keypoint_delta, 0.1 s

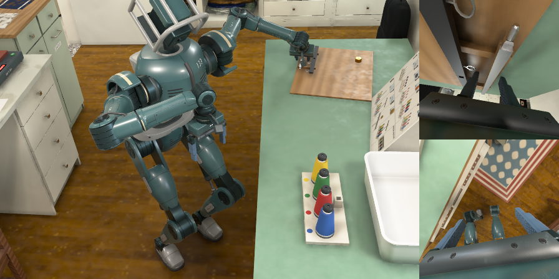R -70 958 1131, 0 100 0, -76 0 -66, 110. L 377 1144 1994, 17 79 59, -96 0 29, 44. Base. Camera 1168, -4 63 77, 100 7 0

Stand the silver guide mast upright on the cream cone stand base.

R500500500 L501501501536502487460502510 B500500500
